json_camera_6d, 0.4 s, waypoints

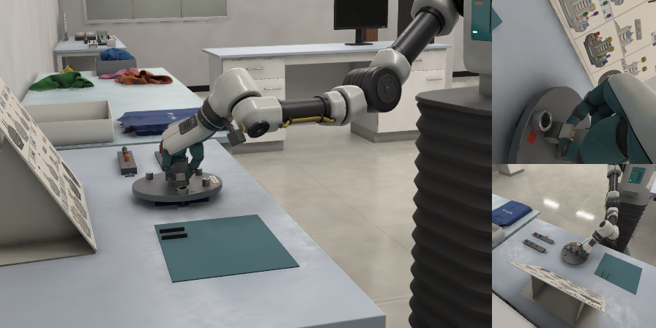R -134 20 1314, -10 72 69, -97 7 -21, 5, tips 15 33 124, 16 61 125, 7 45 62, -10 42 56, -22 42 51. Base. Camera 407, -2 -97 -25
{"arm": {"position": [-0.134, 0.020, 1.314], "rotation": [0.202, 0.695, -0.690, -0.974, 0.070, -0.214], "gripper": 0.005, "thumb": [0.015, 0.033, 0.124], "index": [0.016, 0.061, 0.125], "middle": [0.007, 0.045, 0.062], "ring": [-0.010, 0.042, 0.056], "little": [-0.022, 0.042, 0.051]}, "base": [0.000, 0.000, 0.000]}

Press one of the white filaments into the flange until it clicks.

{"arm": {"position": [-0.134, 0.024, 1.314], "rotation": [0.202, 0.695, -0.691, -0.974, 0.070, -0.214], "gripper": 0.000, "thumb": [0.020, 0.064, 0.109], "index": [0.021, 0.032, 0.110], "middle": [0.007, 0.045, 0.063], "ring": [-0.011, 0.043, 0.056], "little": [-0.021, 0.041, 0.052]}, "base": [0.000, 0.000, 0.001]}
